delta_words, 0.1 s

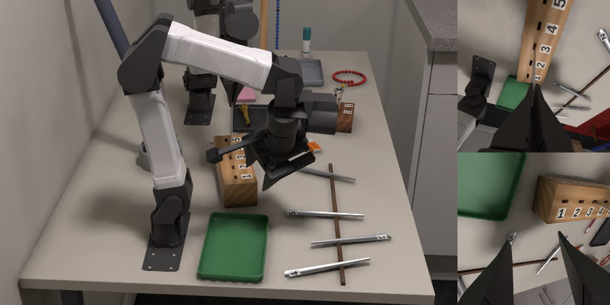R 50 701 1178, -1 87 49, -48 -44 76, 60. L 1 625 1356, 1 97 -25, 99 2 12, 4. Camera 815, 0 48 88, 100 1 0

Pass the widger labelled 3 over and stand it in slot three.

R right 0 tipaway 0 L left 1 down 3 near 1 tipaway 0 close 4
